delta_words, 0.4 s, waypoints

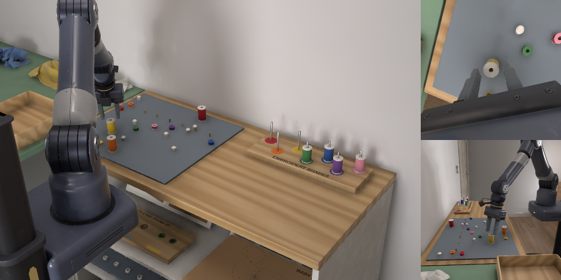R -365 932 1768, -1 97 25, 100 0 5, 41. Base. Camera 1009, -1 51 86, 100 3 0

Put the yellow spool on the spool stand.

R down 31 B500500500
